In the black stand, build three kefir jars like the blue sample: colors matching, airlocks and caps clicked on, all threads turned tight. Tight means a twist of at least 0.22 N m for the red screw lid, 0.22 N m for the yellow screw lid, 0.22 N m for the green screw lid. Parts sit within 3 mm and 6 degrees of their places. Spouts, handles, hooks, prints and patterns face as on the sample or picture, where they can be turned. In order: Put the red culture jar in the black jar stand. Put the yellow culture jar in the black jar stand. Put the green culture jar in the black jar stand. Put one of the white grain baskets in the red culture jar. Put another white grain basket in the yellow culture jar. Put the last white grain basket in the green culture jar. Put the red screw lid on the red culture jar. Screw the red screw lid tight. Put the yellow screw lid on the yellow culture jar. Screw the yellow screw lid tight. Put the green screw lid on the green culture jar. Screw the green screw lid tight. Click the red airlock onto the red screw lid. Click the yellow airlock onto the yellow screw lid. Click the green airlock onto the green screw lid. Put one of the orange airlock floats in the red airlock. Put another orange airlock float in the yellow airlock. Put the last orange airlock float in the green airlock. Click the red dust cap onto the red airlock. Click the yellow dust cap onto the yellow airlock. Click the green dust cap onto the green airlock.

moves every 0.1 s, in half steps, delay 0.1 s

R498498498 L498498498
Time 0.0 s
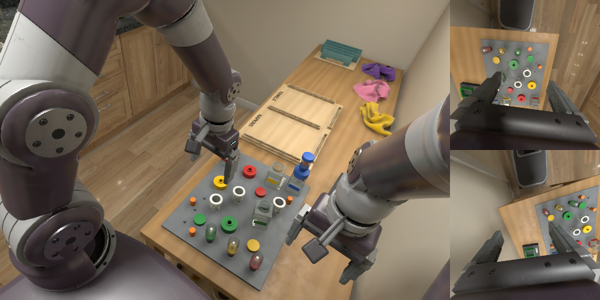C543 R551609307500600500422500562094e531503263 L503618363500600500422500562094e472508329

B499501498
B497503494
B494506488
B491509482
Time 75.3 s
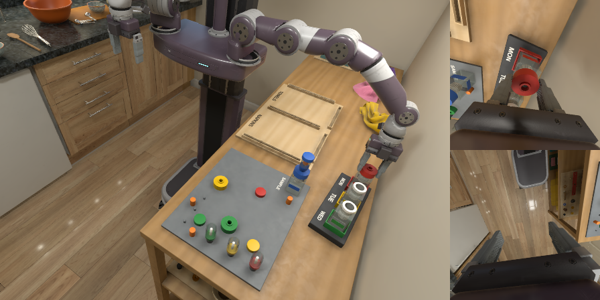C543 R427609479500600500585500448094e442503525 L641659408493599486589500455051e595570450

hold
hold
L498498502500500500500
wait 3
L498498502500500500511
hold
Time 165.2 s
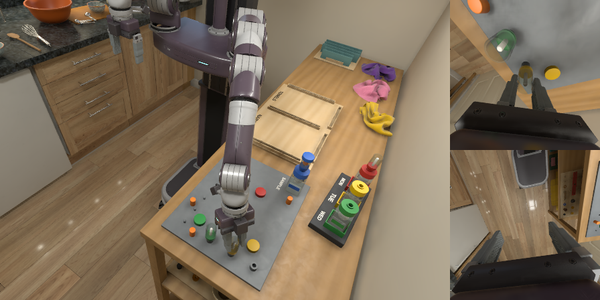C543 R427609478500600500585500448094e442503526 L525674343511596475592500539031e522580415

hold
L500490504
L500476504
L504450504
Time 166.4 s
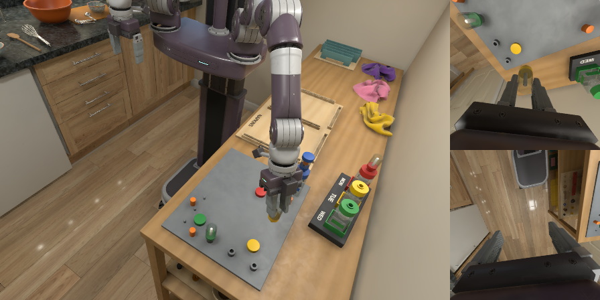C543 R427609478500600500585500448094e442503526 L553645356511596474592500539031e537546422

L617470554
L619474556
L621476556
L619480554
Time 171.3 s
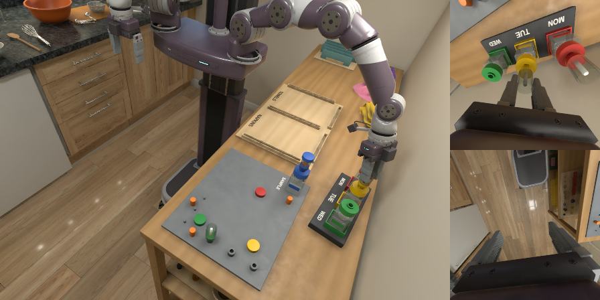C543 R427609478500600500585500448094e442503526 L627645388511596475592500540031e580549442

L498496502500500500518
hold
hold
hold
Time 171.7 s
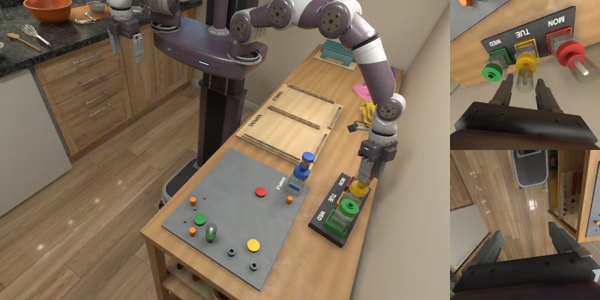C543 R427609479500600500585500448094e442503526 L627645388511596475592500540049e580548442

hold
L498488504
L498474504
L494454502
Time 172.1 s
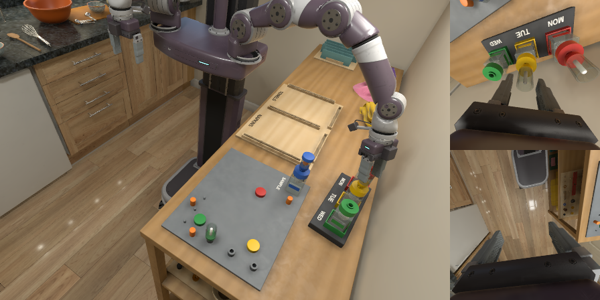C543 R427609478500600500585500448094e442503526 L627643388511596475592500540049e580548443

L490440498
L462448492
L429466481
L398488471
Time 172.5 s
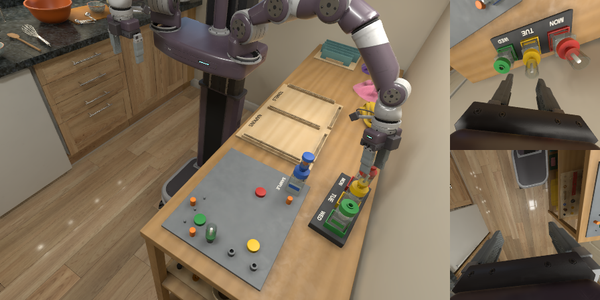C543 R427609479500600500585500448094e442503526 L621633387512596474592499540049e576540444

L380504464
L374516464500500502500
L374522464
L374524464
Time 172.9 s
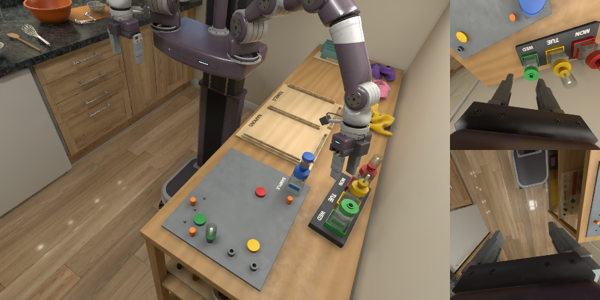C543 R427609478500600500585500448094e442503526 L595635379512596475592499540049e563534439

L376528464
L376530466
L374532466
L376536466
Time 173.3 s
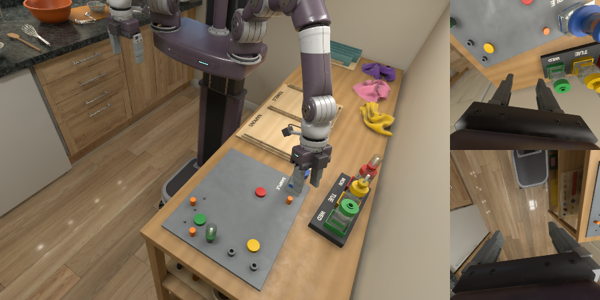C543 R427609478500600500585500448094e442503526 L568641371512596475592500540049e549535432

L376536464
L376536466
L376540466
L378542466
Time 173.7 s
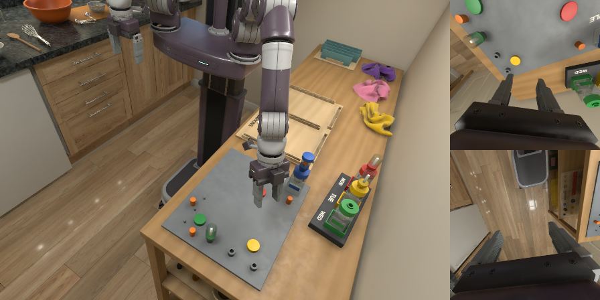C543 R427609478500600500585500448094e442503526 L541649362511596475592499540049e534542425

L380542466
L388542469
L405542475
L431534481
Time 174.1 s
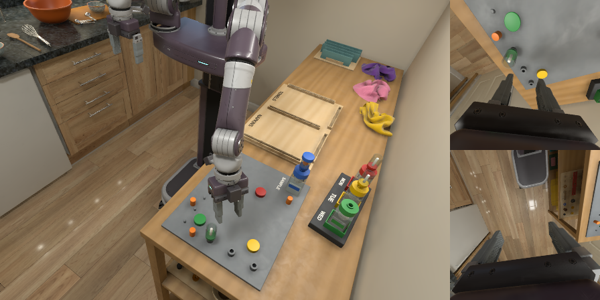C543 R427609478500600500585500448094e442503526 L516659355511596475592499540049e518555420

L459524490
L484516497
L496508500
L500502502
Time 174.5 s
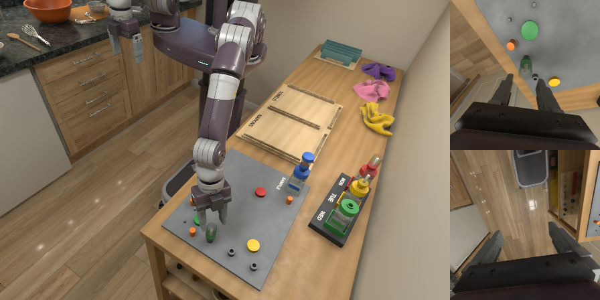C543 R427609478500600500585500448094e442503526 L508665353511596475592500540049e512563419

L500500502
hold
hold
hold
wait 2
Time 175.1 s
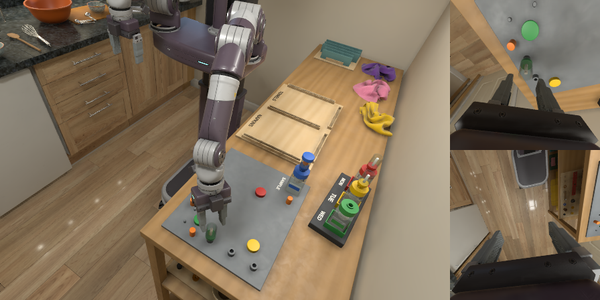C543 R427609478500600500585500448094e442503526 L508665353511596475592500540049e512564419

hold
L502498502
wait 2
L500496504
L500498504
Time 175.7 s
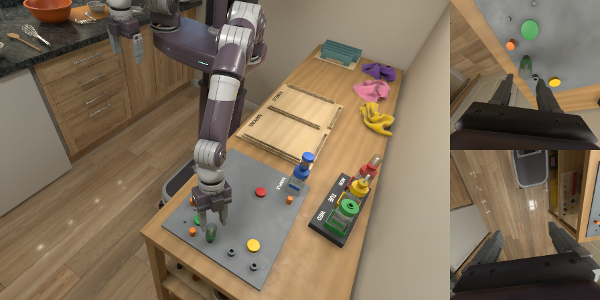C543 R427609478500600500585500448094e442503526 L509665352511596475592500540049e512564419

L498508502
L498522500
L500534502
L500538502
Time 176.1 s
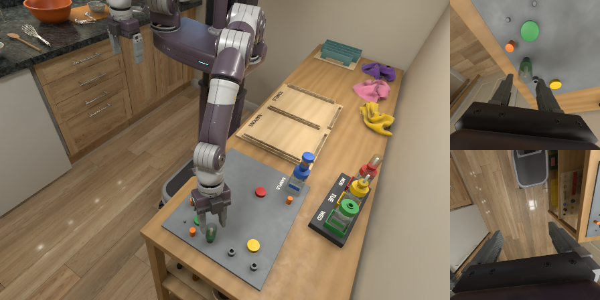C543 R427609479500600500585500448094e442503526 L509669352511596475592500540049e512566418

L500528502
L500512502
L500502504
hold
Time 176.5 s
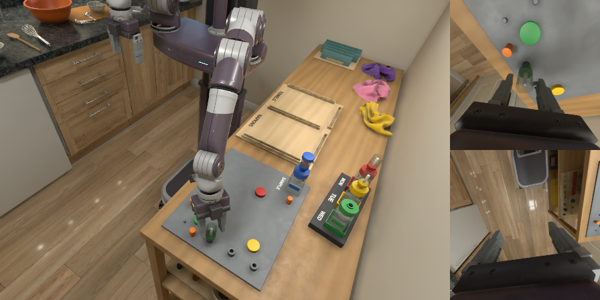C543 R427609478500600500585500448094e442503526 L509674352511596475592500540049e512572418

hold
L500498502500500500469
hold
hold
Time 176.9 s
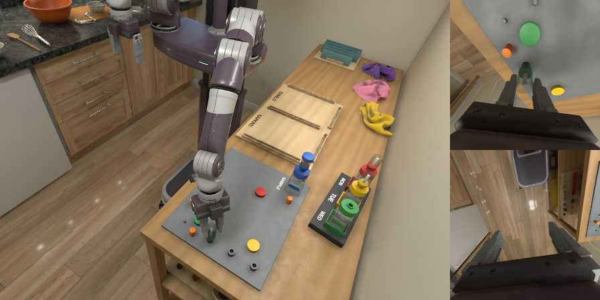C543 R427609478500600500585500448094e442503526 L509674352511596475592500540031e512572418

hold
hold
L498484502
L500466502
L510438506
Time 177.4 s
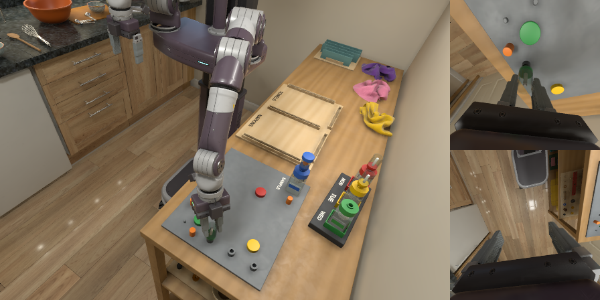C543 R427609478500600500585500448094e442503526 L508672352511596474592500540031e512571418

L522412507
L555406511
L591414518
L613430521
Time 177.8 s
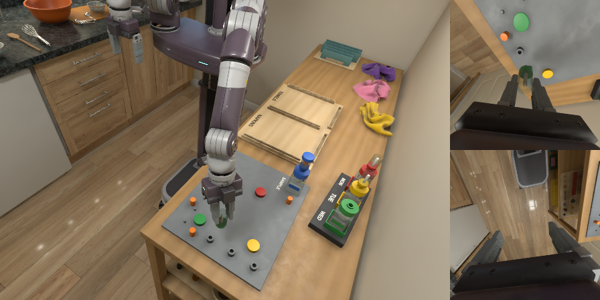C543 R427609479500600500585500448094e442503526 L517655354511596474592501539031e516556420

L623444520
L631454522
L633462524
L633468524
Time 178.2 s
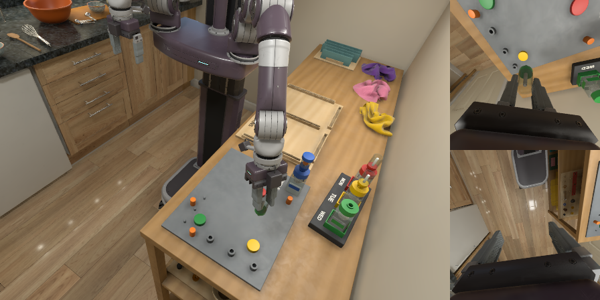C543 R427609478500600500585500448094e442503526 L544643358510596474592501539031e532543424

L633472524
L635476524
L635478524
L635484526
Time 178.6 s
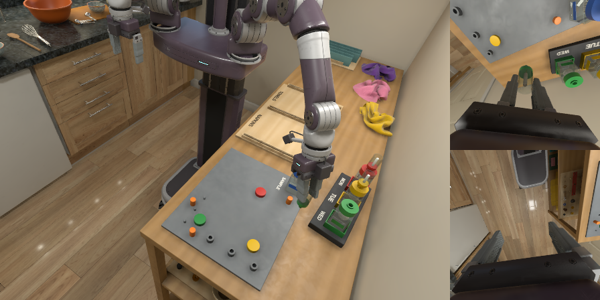C543 R427609478500600500585500448094e442503526 L574638363510596475592501540031e548540429

L635488524
L627494522
L611500521
L581506516
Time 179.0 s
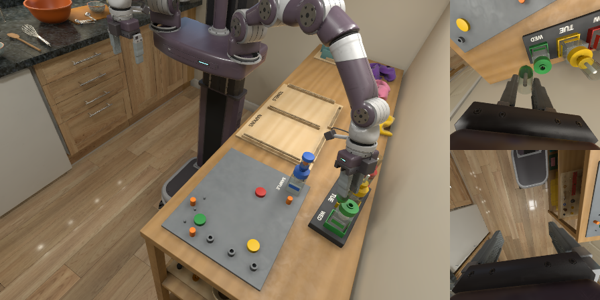C543 R427609478500600500585500448094e442503526 L602637367510596475592501540031e564544432

L549508512
L522508507
L506504504
L498502502
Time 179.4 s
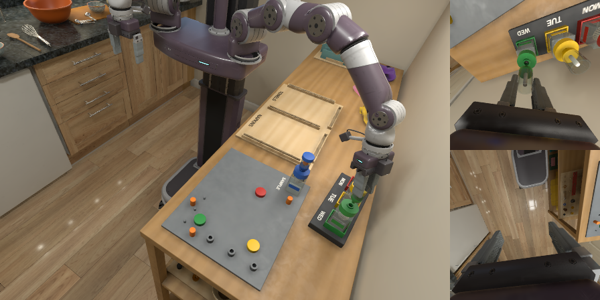C543 R427609479500600500585500448094e442503526 L612639369511596475592500540031e570550433

L498500502
hold
hold
hold
hold
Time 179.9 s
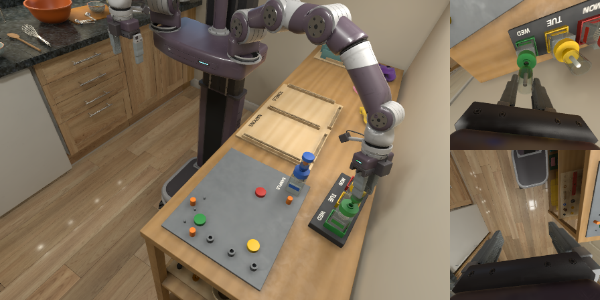C543 R427609478500600500585500448094e442503526 L612639369511596475592500540031e570550433

hold
hold
L498496502
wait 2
L498500504
L498504504
L498510504
L498516504
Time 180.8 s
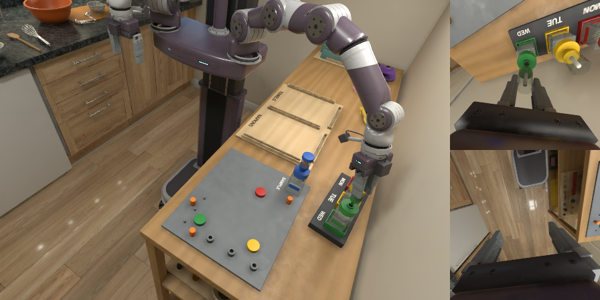C543 R427609478500600500585500448094e442503526 L611640369511596475592500540031e570550433

L500520502
L500520502
L498520502
L498518502
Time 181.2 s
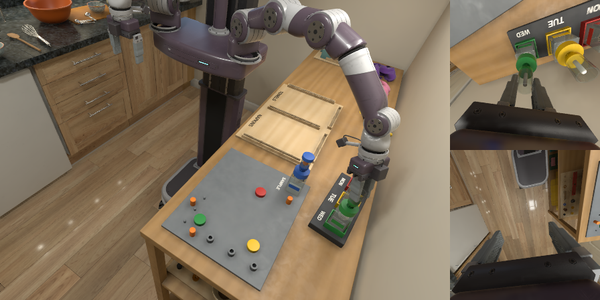C543 R427609478500600500585500448094e442503526 L611644369511596475592500540031e571553432

L498524502
L500532502
L500536500
L500538500
